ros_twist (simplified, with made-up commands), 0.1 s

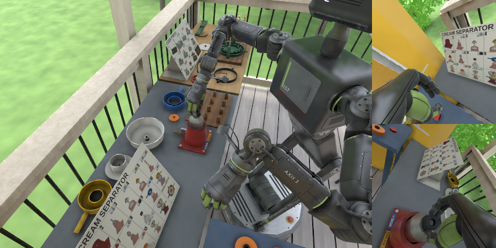R 397 -236 215, -2 -1 -100, 82 57 -2, 32, tips 14 25 124, 24 71 125, 6 71 125, -10 43 56, -22 42 51. L 527 247 323, 5 2 -100, -94 -33 -5, 17, tips 15 -31 124, 24 -63 125, 6 -63 125, -10 -40 66, -21 -39 60. Base. Camera 697 518 964, -21 -66 -72, -95 32 -1

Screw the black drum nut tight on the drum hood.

right_twist: {linear: {x: 0.007, y: -0.003, z: 0.003}, angular: {x: 0.03, y: -0.03, z: 1.31}}
right_gripper: {position: 0.032}
right_thumb: {thumb_x: 0.000, thumb_y: 0.000, thumb_z: 0.000}
right_index: {index_x: 0.000, index_y: 0.000, index_z: 0.000}
right_middle: {middle_x: 0.000, middle_y: 0.000, middle_z: 0.000}
right_ring: {ring_x: 0.001, ring_y: -0.011, ring_z: 0.015}
right_little: {little_x: 0.000, little_y: 0.000, little_z: 0.000}
left_twist: {linear: {x: 0.000, y: 0.000, z: 0.000}, angular: {x: 0.00, y: 0.00, z: 0.00}}
left_gripper: {position: 0.017}
left_thumb: {thumb_x: 0.000, thumb_y: 0.000, thumb_z: 0.000}
left_index: {index_x: 0.000, index_y: 0.000, index_z: 0.000}
left_middle: {middle_x: 0.000, middle_y: 0.000, middle_z: 0.000}
left_ring: {ring_x: 0.000, ring_y: 0.000, ring_z: 0.000}
left_little: {little_x: 0.000, little_y: 0.000, little_z: 0.000}
cmd_vel: {linear: {x: 0.000, y: 0.000}, angular: {z: 0.00}}
